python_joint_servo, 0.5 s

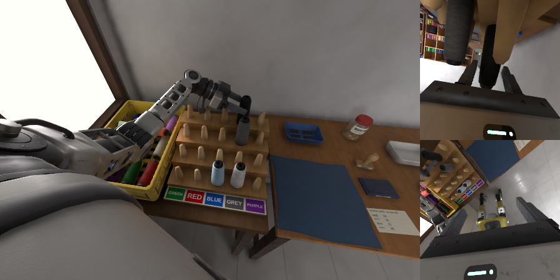R joints 151 14 -121 75 -32 99 -132, 396 -73 571, 0 0 -100, 0 -100 0, 110. L joints 37 29 -10 64 92 -75 107, 590 222 217, 39 -83 -40, 91 42 1, 54. Torso joints 473. Base. Head 34 48. Camera 105 44 585, 56 37 -74, 56 -83 0
right.servo_j([2.638, 0.242, -2.117, 1.306, -0.556, 1.723, -2.298])
right.gripper.move(0.110)
left.servo_j([0.648, 0.505, -0.178, 1.113, 1.610, -1.313, 1.867])
left.gripper.move(0.054)
torso.move(0.473)
base.move(0.000, 0.000, 0.000)
head.move(0.593, 0.837)

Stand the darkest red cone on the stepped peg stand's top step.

left.servo_j([0.613, 0.555, -0.150, 1.193, 1.628, -1.340, 1.837])
head.move(0.592, 0.836)
